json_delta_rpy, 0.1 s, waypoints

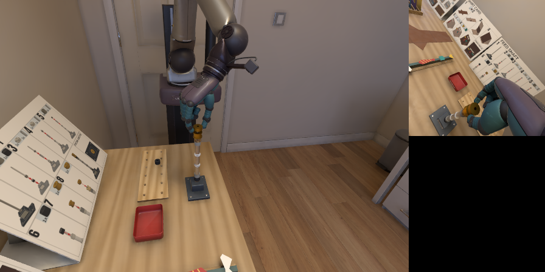R 540 -1 243, 0 0 -100, 42 -91 -1, 13, tips 15 27 125, 15 67 125, 7 43 75, -10 40 66, -22 39 60. Camera 1030 -80 533, -82 17 -54, 18 98 3

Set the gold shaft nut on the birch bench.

{"arm": {"position": {"x": 0.2, "y": -0.7, "z": -0.2}, "rotation": {"roll": -0.4, "pitch": -0.2, "yaw": 0.0}, "grip": 0.09, "thumb": {"thumb_x": 0.0, "thumb_y": 6.0, "thumb_z": 0.0}, "index": {"index_x": 0.0, "index_y": -5.0, "index_z": 0.0}, "middle": {"middle_x": -0.1, "middle_y": 0.0, "middle_z": 0.1}, "ring": {"ring_x": 0.0, "ring_y": 0.1, "ring_z": 0.4}, "little": {"little_x": 0.2, "little_y": 0.0, "little_z": 0.1}}}
